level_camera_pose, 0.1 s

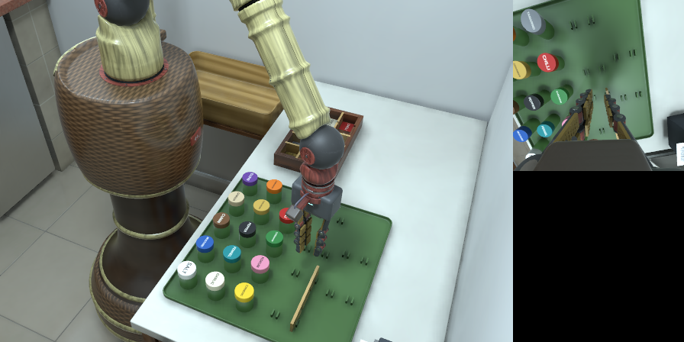R 124 864 731, 0 100 1, 81 0 -58, 24. Camera 1702, 0 66 75, 100 0 0
R531716433500600501581500442024

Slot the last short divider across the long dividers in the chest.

R529716420500600500588500453024
